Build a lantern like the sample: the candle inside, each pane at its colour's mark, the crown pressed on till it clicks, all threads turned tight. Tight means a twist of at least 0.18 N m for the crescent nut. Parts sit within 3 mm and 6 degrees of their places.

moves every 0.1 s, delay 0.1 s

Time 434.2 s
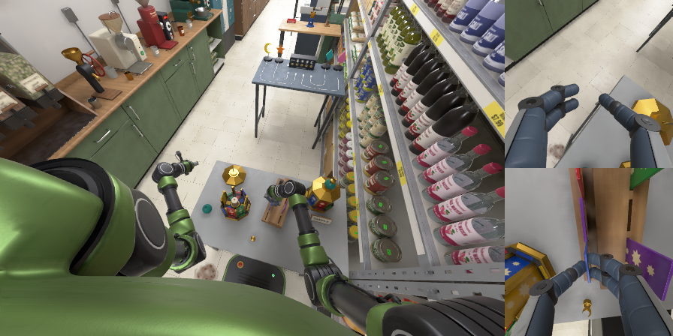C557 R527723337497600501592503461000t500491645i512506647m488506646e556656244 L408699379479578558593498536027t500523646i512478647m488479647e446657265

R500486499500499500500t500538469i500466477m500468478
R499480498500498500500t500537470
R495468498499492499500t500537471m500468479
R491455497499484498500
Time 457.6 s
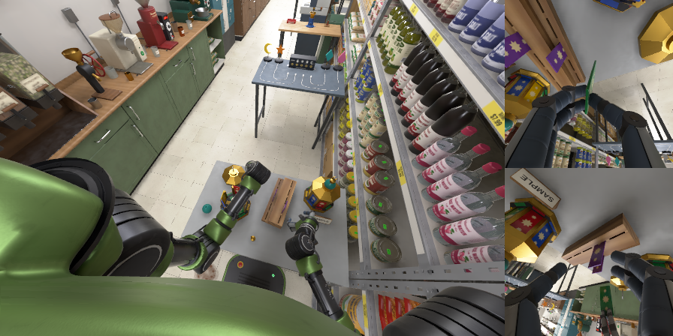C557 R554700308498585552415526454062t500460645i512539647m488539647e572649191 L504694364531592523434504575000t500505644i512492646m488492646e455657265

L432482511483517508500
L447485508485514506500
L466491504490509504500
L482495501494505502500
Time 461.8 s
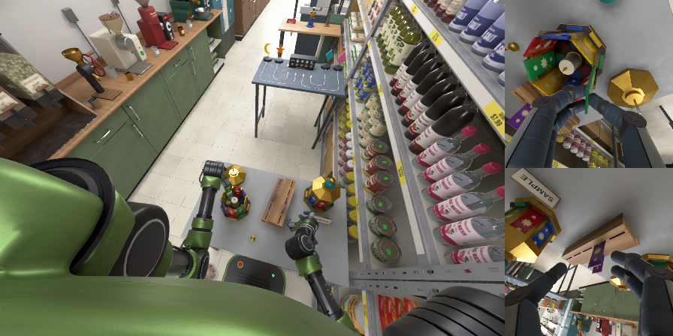C557 R554700308498585552415527454062t500460645i512539647m488539647e572649191 L464707355525597499449514585000t500506644i512492646m488492646e450658255

L500536498
L500525498
L500514499501500500500
hold
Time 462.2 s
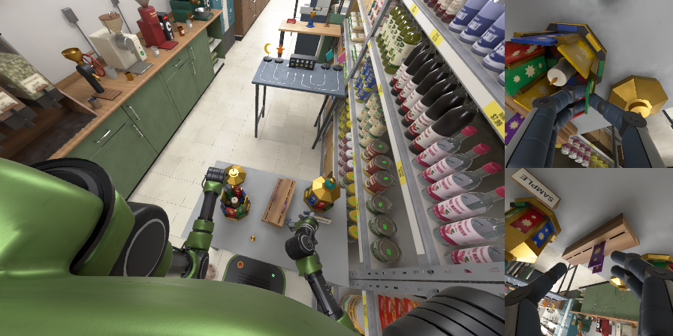C557 R554700308498585552415527454062t500460645i512539647m488539647e572649191 L464717355525597499449514585000t500506644i512492646m488492646e450658254

L500502499
hold
hold
L500501499t500481489i500519490m500520489
L500502499t500499500i500501500m500501500
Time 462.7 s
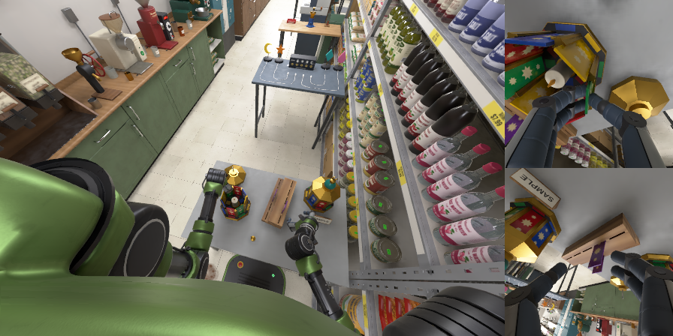C557 R554700308498585552415527454062t500460645i512539647m488539647e572649191 L464718355525597500449513585000t500506644i512492646m488492646e450658254

Lt500501500i500499500m500499500
L500500499t500502500i500497500m500497500
L500495500500499500500t500503499i500497499m500497499
L500489500501497500500t500508500i500492500m500492500
L500482502503490500500t500519500i500484500m500485500
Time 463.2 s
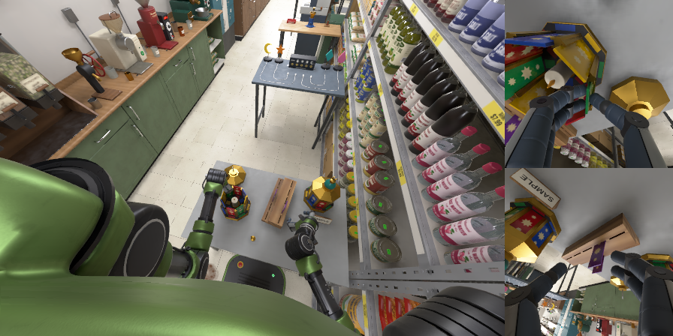C557 R554700308498585552415527454062t500460645i512539647m488539647e572649191 L464718355525597500448513585004t500510644i512489646m488489646e450658254

L500479504506481499500t500524501i500478500m500478500
L501482507509470498500t500527501i500474500m500474500
L502486510511461496500t500524501i500476500m500475500
L502490512512456495500
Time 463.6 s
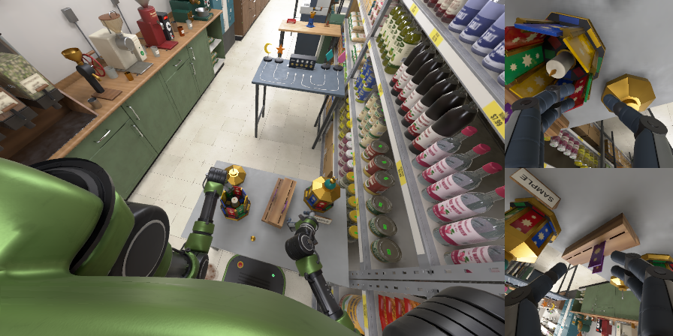C557 R554700308498585552415527454062t500460645i512539647m488539647e572649191 L464712357525596511432509573056t500537646i512464647m488464647e450658252

L502493513512454494500
L501494513511454492500m500497500
L502494513510455491500
L501494513509457489500
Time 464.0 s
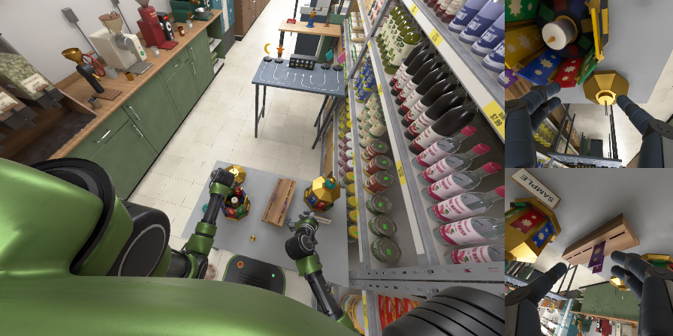C557 R554700308498585552415527454062t500460645i512539647m488539647e572649191 L465710361520592533406508534079t500549646i512452646m488452647e450658253

L502494513508458488500
L501494512507460487500
L502494512505461487500
L502494512504462486500
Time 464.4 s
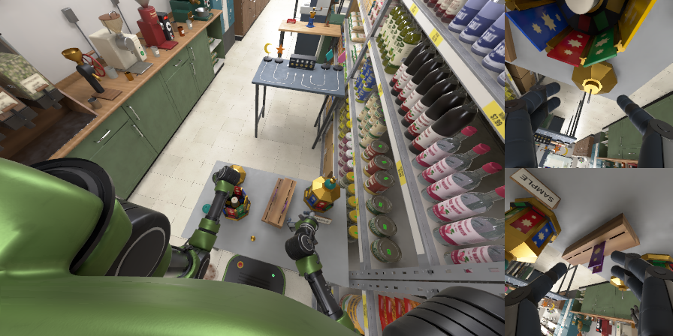C557 R554700308498585552415527454062t500460645i512539647m488539647e572649191 L465708365513587548402519492080t500549646i512452646m488452647e451658258

L502495512503462485500
L502496512503462483500
L501496513502462482500
L501497514501461481500
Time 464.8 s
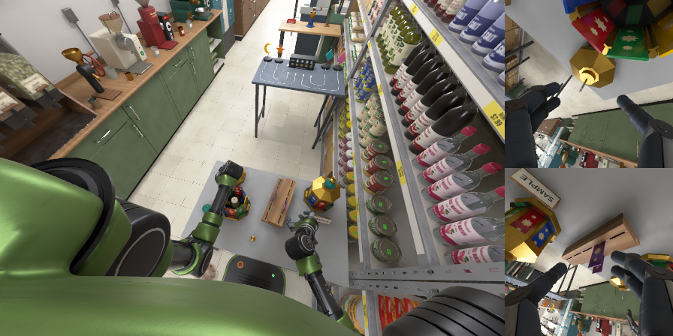C557 R554700308498585552415527454062t500460645i512539647m488539647e572649191 L466707370506583556417535456080t500549646i512452646m488452647e453657264

L501498514499461480500
L502499515498460478500
L502499516497459477500
L502501515496458476500
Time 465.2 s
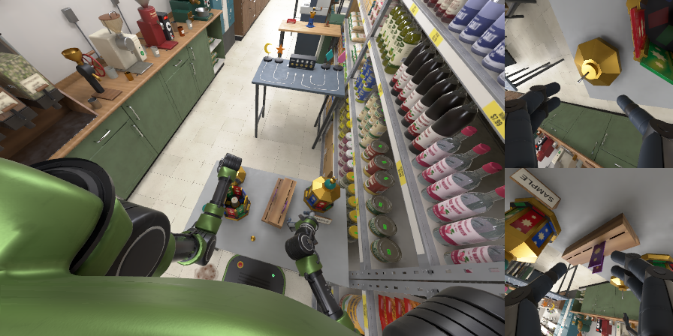C557 R554700308498585552415527454062t500460645i512539647m488539647e572649191 L466707374500582557451549428080t500549646i512452646m488452647e454656273

L501502515495458476500
L501505513494458476500
L501507513493458477500
L501509512492458477500
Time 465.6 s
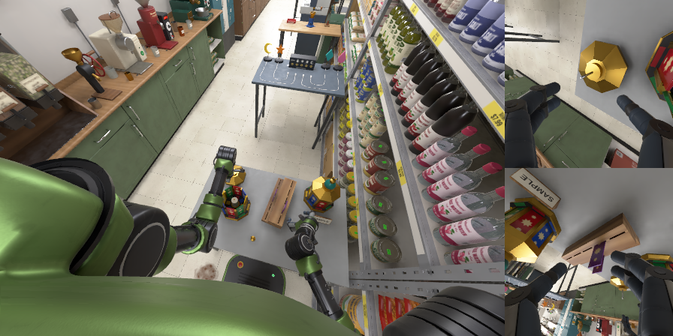C557 R554700308498585552415527454062t500460645i512539647m488539647e572649191 L467708379496585552501552414080t500549646i512452646m488452647e454654281

L501510512492458478500
L500510511491459479500
L500511510491459480500
L500510510490460481500
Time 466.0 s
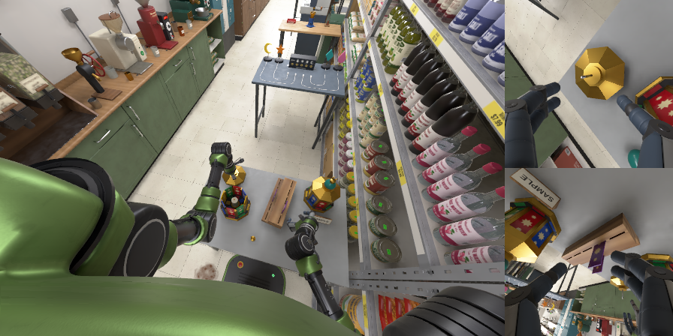C557 R554700308498585552415527454062t500460645i512539647m488539647e572649191 L467711383496590542549539422080t500549646i512452646m488452647e453652287

L501510510490460482500
L501510511490460483500
L501510510490459484500
L501510510489458486500
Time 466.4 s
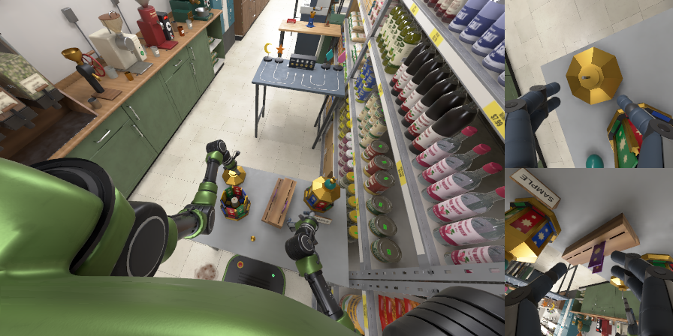C557 R554700308498585552415527454062t500460645i512539647m488539647e573649191 L467715386498595531583519448080t500549646i512452646m488452647e451651292

L501510510489458487500
L501511511488457489500
L501511511488456491500
L501511511488455493500
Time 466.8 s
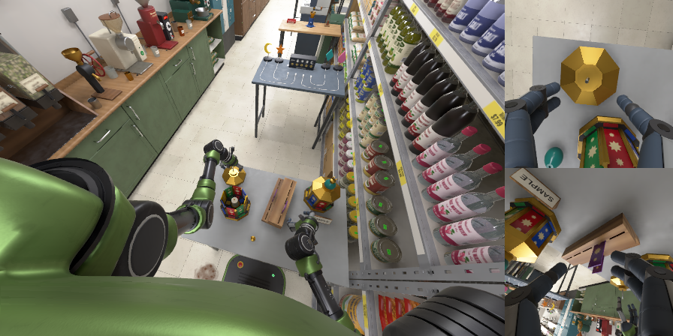C557 R554700308498585552415527454062t500460645i512539647m488539647e573649191 L468718389499598519599503488080t500549646i512452646m488452647e451649296

L502511511488454494500
L502512511489457496500
L502514509491461497500
L501514507493472499500
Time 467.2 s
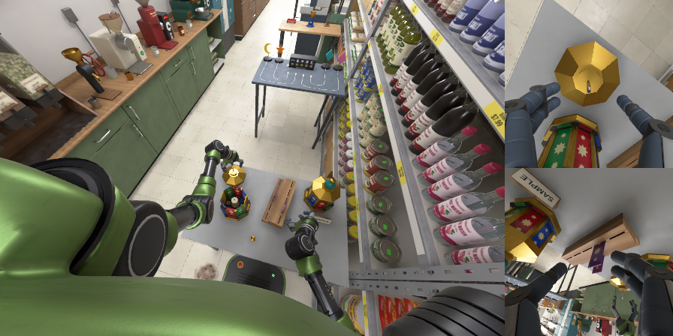C557 R554700308498585552415527454062t500460645i512539647m488539647e573649191 L468722393500600505594499535080t500549646i512452646m488452647e451647300

L500512504496482500500
L500508501498491500500
hold
L500501499
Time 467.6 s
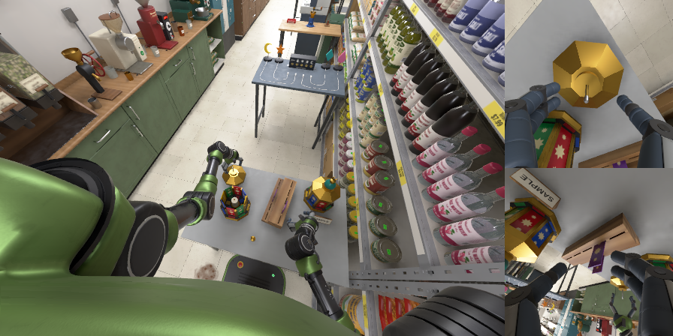C557 R554700308498585552415527454062t500460645i512539647m488539647e573649191 L468726394500600500584500554080t500549646i512452646m488452647e451646301

hold
hold
hold
L499506499t500497500i500505500m500504500
L498514499t500490500m500510500
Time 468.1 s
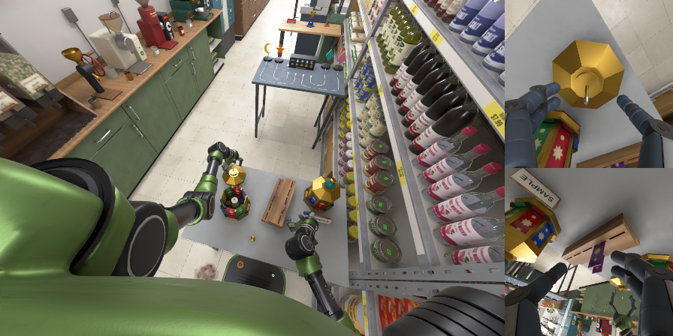C557 R554700308498585552415527454062t500460645i512539647m488539647e573649191 L468727394500600500584500554079t500549646i512453646m488453647e452646302

L498523499i500505500m500505500
L498528500t500496500i500505500m500505500
L498527499t500497500i500505500m500504500
L498521499t500496499i500503500m500503500
